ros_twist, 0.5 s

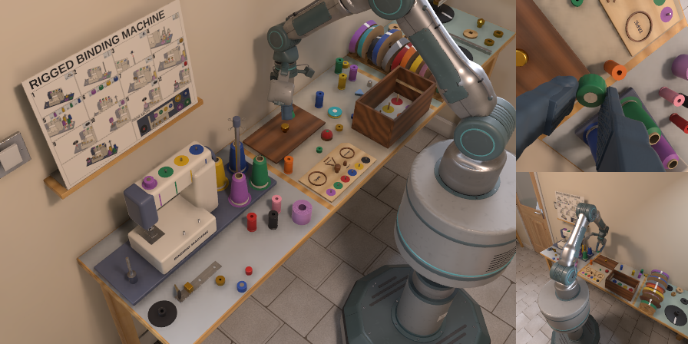R 506 273 181, -25 8 -97, -78 57 25, 25. Base. Camera -554 1026 1341, 58 -35 -74, -52 -85 0

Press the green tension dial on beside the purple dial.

twist: {linear: {x: 0.001, y: -0.003, z: 0.000}, angular: {x: 0.00, y: 0.00, z: 0.00}}
gripper: {position: 0.013}
cmd_vel: {linear: {x: -0.007, y: 0.022}, angular: {z: 0.003}}
